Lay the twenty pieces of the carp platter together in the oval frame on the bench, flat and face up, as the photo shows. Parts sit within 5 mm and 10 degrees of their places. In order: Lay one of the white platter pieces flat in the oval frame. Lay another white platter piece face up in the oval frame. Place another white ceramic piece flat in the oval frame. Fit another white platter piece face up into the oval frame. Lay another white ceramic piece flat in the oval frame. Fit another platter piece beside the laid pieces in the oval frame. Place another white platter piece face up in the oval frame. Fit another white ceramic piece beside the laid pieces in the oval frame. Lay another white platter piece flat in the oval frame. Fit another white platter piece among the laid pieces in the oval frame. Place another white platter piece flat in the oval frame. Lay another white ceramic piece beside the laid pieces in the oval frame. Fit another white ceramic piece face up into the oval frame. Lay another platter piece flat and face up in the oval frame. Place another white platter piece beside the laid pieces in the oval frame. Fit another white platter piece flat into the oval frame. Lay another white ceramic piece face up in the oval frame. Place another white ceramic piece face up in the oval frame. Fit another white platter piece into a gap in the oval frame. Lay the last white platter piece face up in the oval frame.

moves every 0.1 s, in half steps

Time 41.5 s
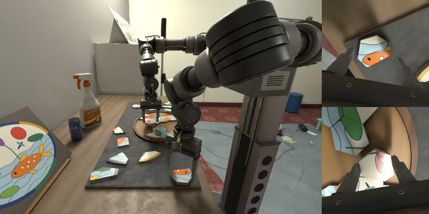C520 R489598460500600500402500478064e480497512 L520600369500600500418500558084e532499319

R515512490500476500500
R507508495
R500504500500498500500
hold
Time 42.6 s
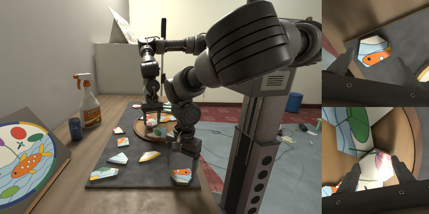C520 R490600459500600500404500471064e480499510 L520600369500600500418500558084e532499319

R500520500
R504518499
R504512499500500500510
R506506501500500500507
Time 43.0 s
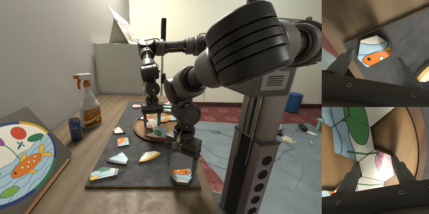C520 R491604459500600500404500472064e480501509 L520600369500600500418500558084e532499319

R503502501
hold
R500498500
R500490500
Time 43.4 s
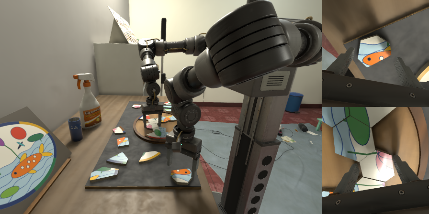C520 R491604459500600500404500472071e480502509 L520600369500600500418500558084e532499319

R499480503500502500500
R495470513500510500500e499470513
R489464530500520500515
R477468562500542500500
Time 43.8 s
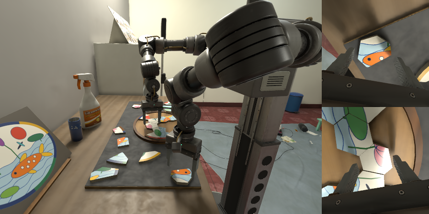C520 R490599462500600500402500478071e480497512 L520600369500600500418500558084e532499319

R467480593500564500500
R456492620500582500500
R452498632500590500500
R449500639500594500500
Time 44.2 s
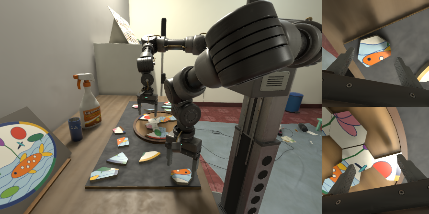C520 R482596484500600500405500530086e484495536 L520600369500600500418500558084e532499318

R451500635500594500500e548494617
R450500633500594500500
R449498634501594502500
R450500636503594501500
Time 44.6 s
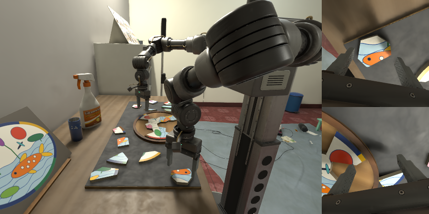C520 R472596511500600499444500583086e495495558 L520600369500600500418500558084e532499319

R450500633502594499500
R451506630500592500500
R454510621501584502500
R464514597501566502500
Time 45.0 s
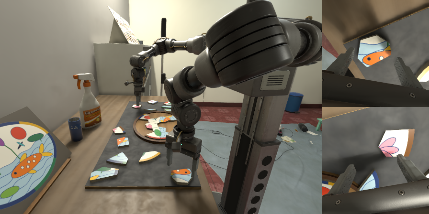C520 R462597537500600500504500600086e504497570 L520600369500600500418500558084e532499319

R476516567501546502500
R486514533501524502500
R495512513502510499500
hold
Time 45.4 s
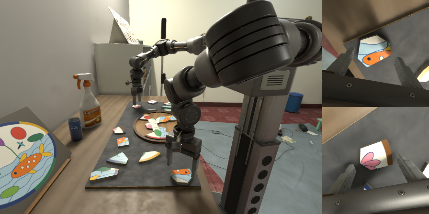C520 R459600547500600500527500596086e505499571 L520600369500600500418500558084e532499319

hold
hold
hold
hold
R500510500
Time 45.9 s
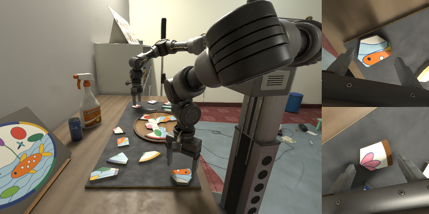C520 R459600547501600500527500596086e505500571 L520600369500600500418500558084e532499319

R500520500e497506495
R500526500e495510493
R499524498e498508494
R500518500e497508495
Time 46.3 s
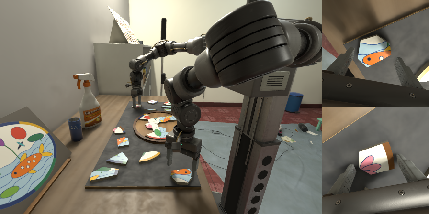C520 R458605547500600500526500596086e504501570 L520600369500600500418500558084e532499319

R500510500500500500483e501502497
R500502500
hold
hold
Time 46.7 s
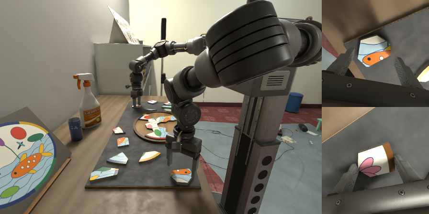C520 R458606547500600500526500596074e503502569 L520600369500600500418500558084e532499319

R500498500
R500488500500500500492
R501476497
R504460488499492503500
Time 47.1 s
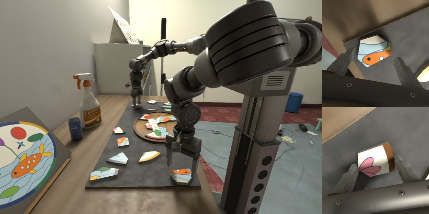C520 R458603547500600500526500597074e504501570 L520600369501600500418500558084e532499319

R509452470500480500500
R515460437500458500500
R522476405500436500500
R530490380500420500500
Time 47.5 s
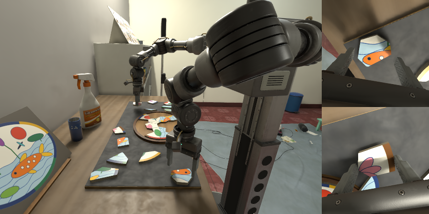C520 R462596533499600500493500600074e502497568 L520600369500600500418500558084e532499319

R532496369501412497500e450488437
R533500364501408497500e443488423
R535500363500408500500e445488416
R536500364500408500500
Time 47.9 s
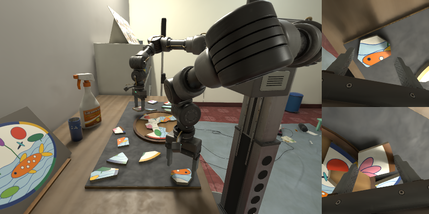C520 R468596505500600501434499575074e492495554 L520600369500600500418500558084e532499319

R533498364500408500500
R533498364499408498500
R534500365499408498500
R534500365499408498500
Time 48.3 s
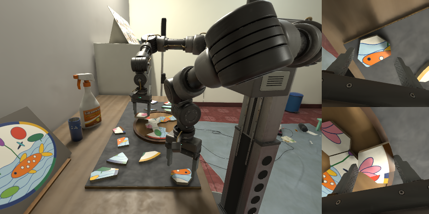C520 R475596478500600501402500519074e483494532 L520600369500600500418500558084e532499319

R534500365498408501500e478496372
R532504369498412501500e487496371
R530508378500416500500e495498372
R524512404500434500500e500502401
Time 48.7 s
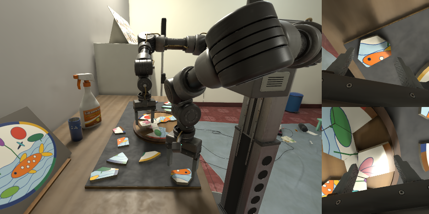C520 R481597452500600501408500460074e480494505 L520600369500600500418500558084e532499319

R516512431499454498500
R508512466499476498500
R502508489500490500500
R500504500
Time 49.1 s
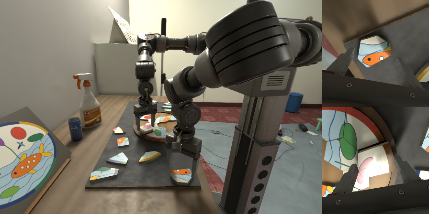C520 R483599445500600500416500446074e481495495 L520600369500600500418500558084e532499319

R501502502498500501500
hold
hold
hold
R500502500 L500504500
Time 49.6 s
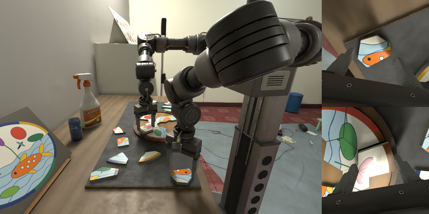C520 R483599445500600500416500446074e481495496 L520600369500600500418500558084e532499319

R500506500500498500500 L500510500501502502500
R500508500 L500514500
R502508499 L500514500
R506508501 L500518500
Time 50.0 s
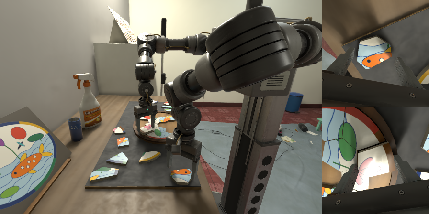C520 R483601445500600500417500445074e481496495 L520602369500600501419500558084e533501318

R509508503 L500520500
R507508503 L501516502
R503508501500500500510 L500508500500500500484
R500504500500500500507 L500504500
